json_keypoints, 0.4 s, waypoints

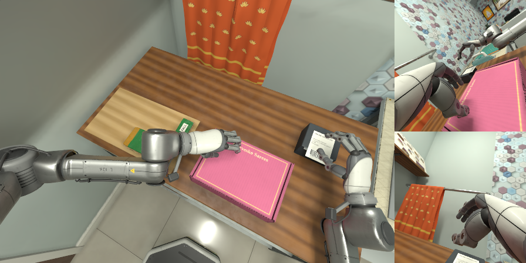R 747 -184 187, 64 59 -50, 62 0 79, 39, tips 14 23 134, 25 78 135, 6 78 136, -11 78 131. L 602 75 147, 30 -36 -88, -55 69 -47, 54, tips 13 -16 134, 25 -85 135, 6 -86 135, -11 -86 131. Base. Camera 385 38 729, 37 24 -90, 47 -88 -4
{"right": {"points": [670.3, -254.7, 246.6, 728.9, -184.2, 163.7, 765.1, -184.4, 209.8], "thumb": [14.1, 23.2, 134.1], "index": [24.9, 77.7, 135.1], "middle": [6.4, 78.4, 135.8], "ring": [-10.9, 78.2, 131.1]}, "left": {"points": [566.0, 118.9, 253.1, 581.8, 100.6, 129.9, 622.8, 50.1, 164.8], "thumb": [12.8, -15.5, 134.4], "index": [24.9, -85.5, 135.3], "middle": [6.3, -85.6, 135.3], "ring": [-11.1, -86.3, 131.4]}, "base": [0.0, 0.0, 0.000]}

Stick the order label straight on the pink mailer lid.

{"right": {"points": [639.2, -288.2, 167.4, 706.5, -216.6, 92.5, 737.8, -218.0, 142.4], "thumb": [13.8, 22.9, 134.2]}, "left": {"points": [588.9, 136.6, 259.1, 602.1, 117.0, 135.8, 639.2, 63.2, 170.5], "thumb": [13.2, -15.5, 134.5], "index": [25.0, -85.0, 135.4], "middle": [6.3, -85.8, 135.4], "ring": [-11.1, -86.3, 131.3]}, "base": [0.0, 0.1, 0.000]}
